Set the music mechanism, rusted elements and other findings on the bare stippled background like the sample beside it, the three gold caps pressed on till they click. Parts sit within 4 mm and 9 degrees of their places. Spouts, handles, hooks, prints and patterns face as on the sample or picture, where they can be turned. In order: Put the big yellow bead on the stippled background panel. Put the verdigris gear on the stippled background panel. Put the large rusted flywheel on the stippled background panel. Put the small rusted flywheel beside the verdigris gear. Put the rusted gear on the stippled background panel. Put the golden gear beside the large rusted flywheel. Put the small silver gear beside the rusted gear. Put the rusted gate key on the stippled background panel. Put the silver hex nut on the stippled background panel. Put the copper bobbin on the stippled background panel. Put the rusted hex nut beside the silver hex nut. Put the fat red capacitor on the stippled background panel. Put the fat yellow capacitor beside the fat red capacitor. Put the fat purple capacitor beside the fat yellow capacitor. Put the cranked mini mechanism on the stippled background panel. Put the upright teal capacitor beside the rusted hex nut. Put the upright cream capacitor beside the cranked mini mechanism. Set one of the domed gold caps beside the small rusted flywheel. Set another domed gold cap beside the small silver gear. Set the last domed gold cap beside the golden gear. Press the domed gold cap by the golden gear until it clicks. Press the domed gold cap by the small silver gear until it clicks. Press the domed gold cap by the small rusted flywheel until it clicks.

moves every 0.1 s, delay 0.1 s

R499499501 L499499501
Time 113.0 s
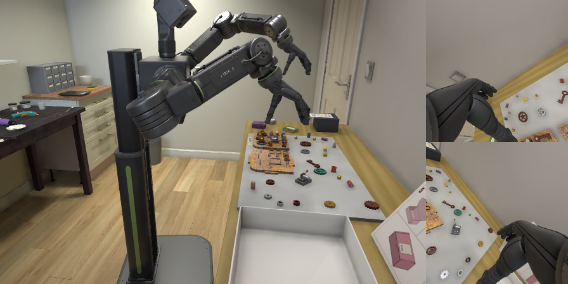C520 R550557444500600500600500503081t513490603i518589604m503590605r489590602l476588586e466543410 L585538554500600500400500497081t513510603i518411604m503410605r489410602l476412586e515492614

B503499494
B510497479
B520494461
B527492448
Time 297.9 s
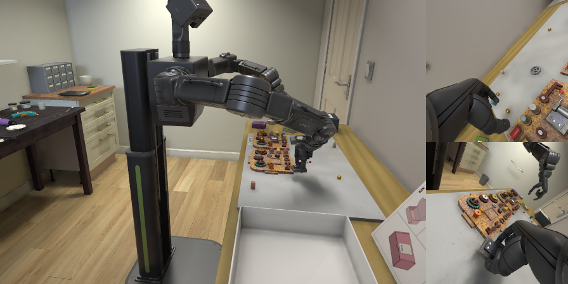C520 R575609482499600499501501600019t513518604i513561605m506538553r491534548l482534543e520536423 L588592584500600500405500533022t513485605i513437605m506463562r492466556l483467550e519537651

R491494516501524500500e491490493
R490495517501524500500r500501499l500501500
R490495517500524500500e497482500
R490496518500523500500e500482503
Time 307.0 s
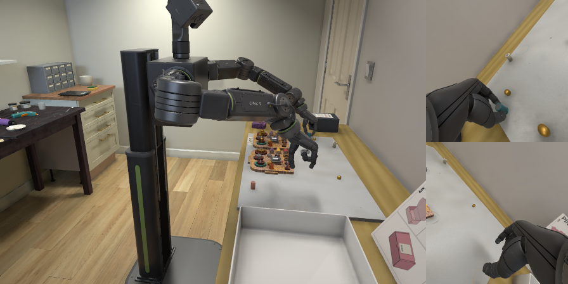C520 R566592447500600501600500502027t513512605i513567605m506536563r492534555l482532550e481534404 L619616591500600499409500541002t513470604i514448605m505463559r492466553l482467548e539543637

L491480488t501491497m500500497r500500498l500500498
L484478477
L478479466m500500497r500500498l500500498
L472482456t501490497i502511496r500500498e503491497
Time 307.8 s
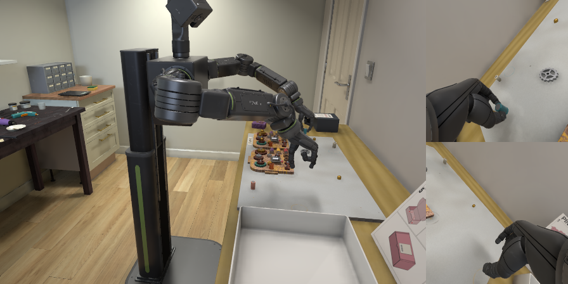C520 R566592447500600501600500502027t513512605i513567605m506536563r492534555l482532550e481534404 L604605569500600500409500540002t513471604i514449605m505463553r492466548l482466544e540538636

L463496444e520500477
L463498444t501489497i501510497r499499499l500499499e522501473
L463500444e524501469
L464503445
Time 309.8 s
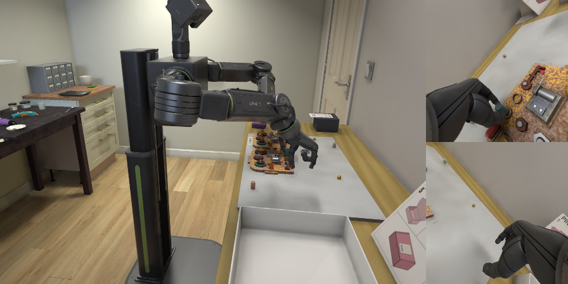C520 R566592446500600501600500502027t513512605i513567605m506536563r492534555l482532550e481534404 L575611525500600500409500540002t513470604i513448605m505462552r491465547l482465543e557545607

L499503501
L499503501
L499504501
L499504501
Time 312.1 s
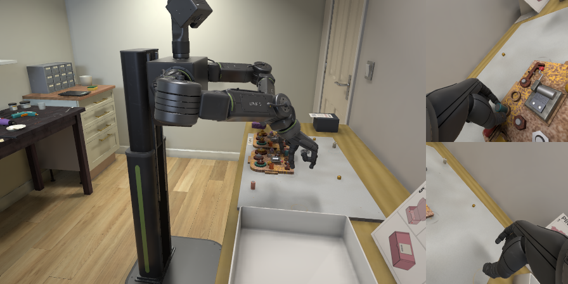C520 R566592446500600501600500502027t513512605i513567605m506536563r492534555l482532550e481534404 L575612525500600500409500540006t512473604i513446605m505462552r491465547l482465543e557546608

L525472515t500507500i500495500m500501505r500500503
L540478525i500497500m500501507r500501503l500502504
L551485531m500501506r500501506l500501503
L557493534m500500505l501501504
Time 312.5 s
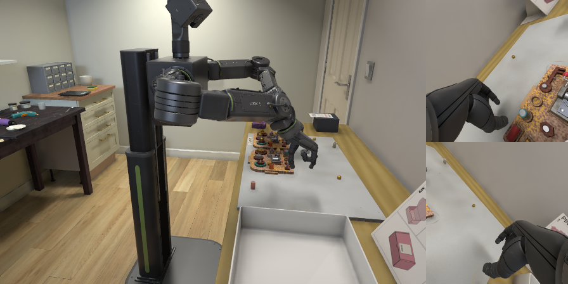C520 R566592446500600501600500502027t513512605i513567605m506536563r492534555l482532550e481534404 L586604532500600500409500541015t512480604i513441605m506464559r492466551l481466546e554539614

L559497535m500500503l501501503
L559500535r500500502e497498506
L559502535e499500502
L559504536m500500501l500500501e502501496
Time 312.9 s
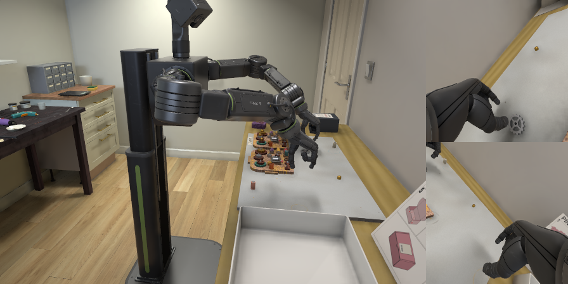C520 R566592447500600501600500502027t513512605i513567605m506536563r492534555l482532550e481534404 L604604541499600500409499541015t512480604i513441605m506464562r492467555l482467549e553539617

L559505536l500500501
L557507534
L554507532
L544509526
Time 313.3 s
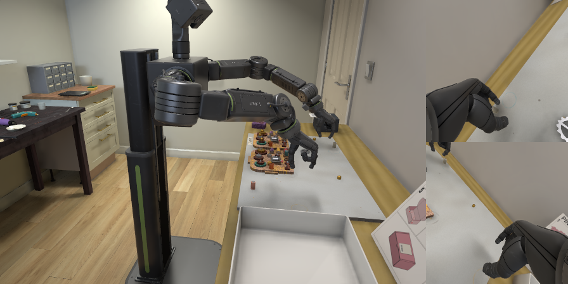C520 R566592447500600501600500502027t513512605i513567605m506536563r492534555l482532550e481535404 L627606554499600500409499541015t512480604i513441605m506464562r492467555l482467550e554541614

L534509521
L519507512
L508504506
hold
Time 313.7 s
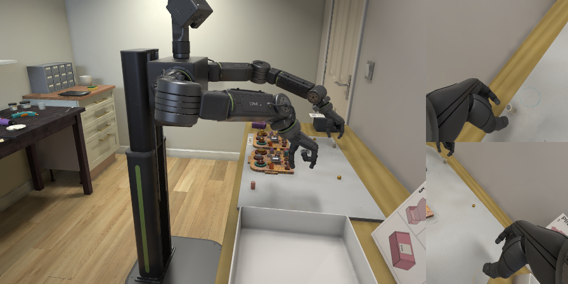C520 R566592447500600501600500502027t513512605i513567605m506536563r492534555l482532550e481535404 L636608559499600500409500541015t512480604i513441605m506464562r492467555l482467550e555544611

hold
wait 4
L499499499
hold
hold
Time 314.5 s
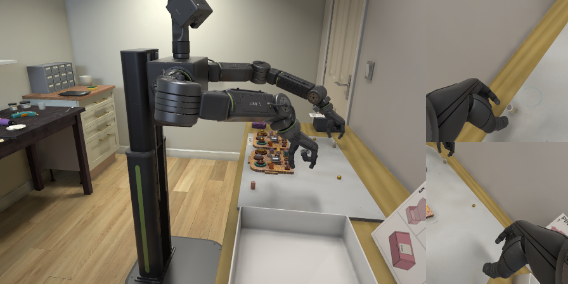C520 R566592447500600501600500502027t513512605i513567605m506536563r492534555l482532550e481535404 L637608559500600500409500540015t512480604i513441605m506464562r492467555l482467550e556545610

hold
L499501498
L499503495
L499506494
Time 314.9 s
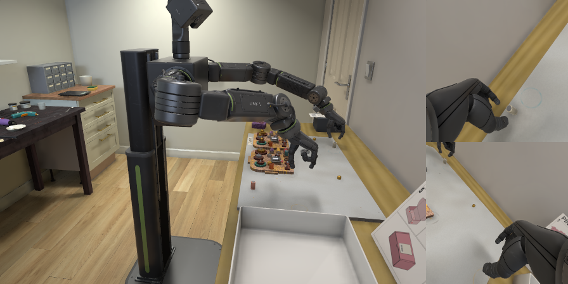C520 R566592447500600501600500502027t513512605i513567605m506536563r492534555l482532550e481535404 L637609558500600500409500540015t512480604i513441605m506464562r492467555l482467550e556545610

L499508494
L499510496
L499512498
L499512500
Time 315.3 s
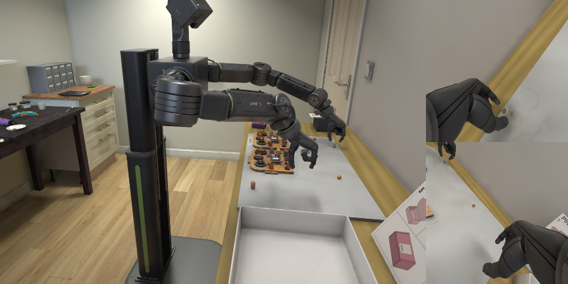C520 R566592446500600501600500502027t513512605i513567605m506536563r492534555l482532550e481535404 L637612557500600500409500540015t512480604i513441605m506464562r492467555l482467550e556547608

L499511501
L499508501
L499506501
hold
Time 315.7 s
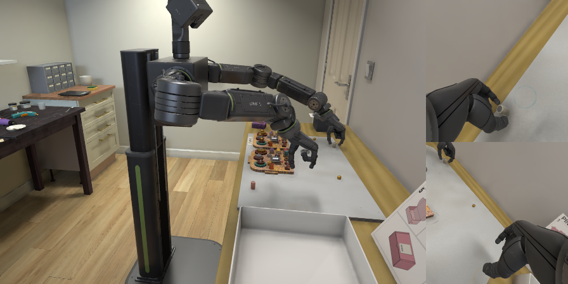C520 R566592447500600501600500502027t513512605i513567605m506536563r492534555l482532550e481535404 L637616557500600500409500540015t512480604i513441605m506464562r492467555l482467550e556549607

hold
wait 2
L498499500
L498498499
Le501497497
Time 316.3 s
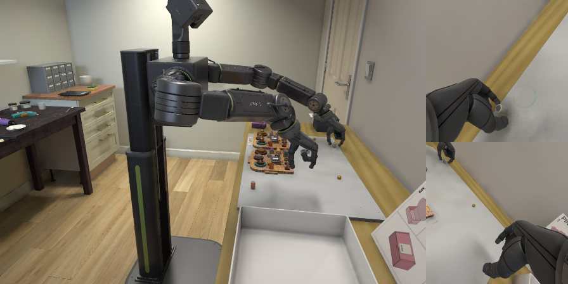C520 R566592447500600501600500502027t513512605i513567605m506536563r492534555l482532550e481535404 L637616557500600500409500540015t512480604i513441605m506464562r492467555l482467550e556549607

L498499499
L498500500
hold
hold
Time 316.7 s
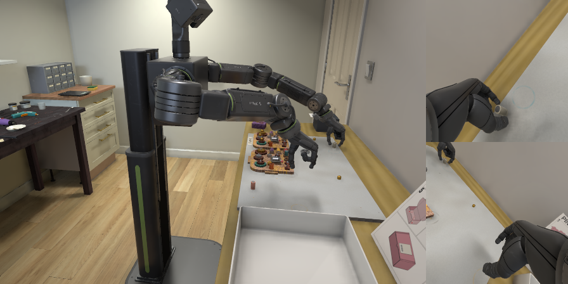C520 R566592446500600501600500502027t513512605i513567605m506536563r492534555l482532550e481534404 L636616556500600500409500540015t512480604i513441605m506464562r492467555l482467550e557548607

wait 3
Lt501495500i500504500
hold
Lt500495500i500504500
Lt500496500i500505500
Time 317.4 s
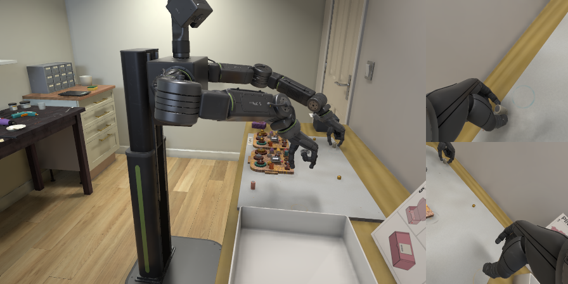C520 R566592447500600501600500502027t513512605i513567605m506536563r492534555l482532550e481534404 L636616556500600500409500540009t513475604i513445605m506464562r492467555l482467550e557548607

Lt500496500
Lt500496500i500505500
Lt500499500
Lt500496499i501505499
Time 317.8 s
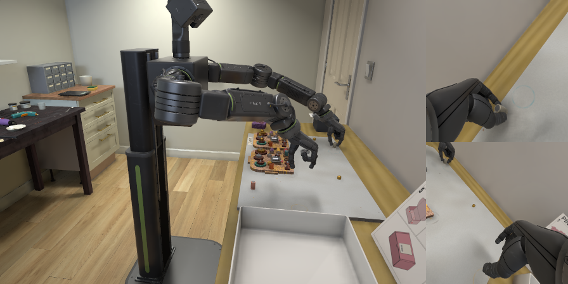C520 R566592447500600501600500502027t513512605i513567605m506536563r492534555l482532550e481534404 L636616556500600500409500540004t513473605i513448606m506464562r492467555l482467550e557548607

Lt501492497i502509497m500500498r500499498l500499498
Lt501488496i502511496m500500497r500500497l501500498
L499497500l501500498
L499492500t501487496i501511496m500500497r500500498l501500498
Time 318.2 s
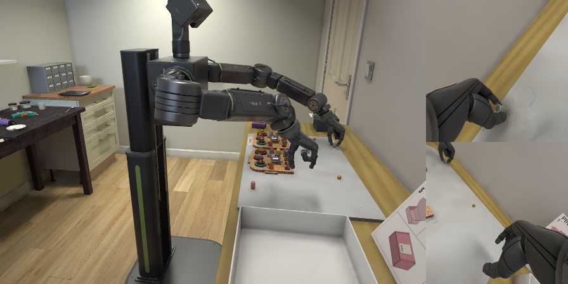C520 R566592447500600501600500502027t513512605i513567605m506536563r492534555l482532550e481534404 L636616556500600500409500540003t513472604i514450605m506464560r492466553l482467548e557548607

L495485498m500500497r500500498
L488480494r500500498l500500498
L478478487m500500497r500500498l500500498
L468479481
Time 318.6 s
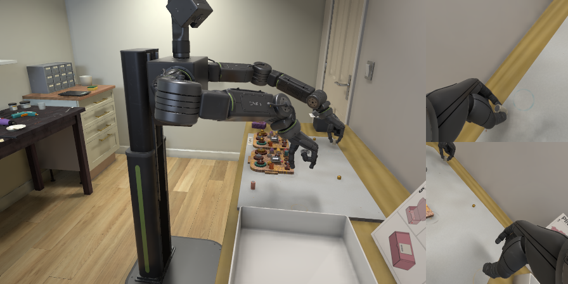C520 R566592447500600501600500502027t513512605i513567605m506536563r492534555l482532550e481534404 L634611554500600500409500540003t513472604i513450605m506463557r492466551l482467545e556544609

L459482474m500500497r500500498l500499498
L452485470e497482507
L448488467e498485504
L446492466m500499499r500499499l500499499
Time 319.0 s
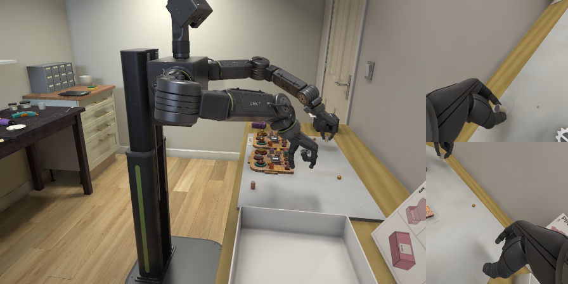C520 R566592447500600501600500502027t513512605i513567605m506536563r492534555l482532550e481534404 L621606546501600500408501540003t513472604i513450605m506463554r492467549l482466544e555540613

L445494465
L445496465
L445498465
L445500464t502488496m500500499r500499499
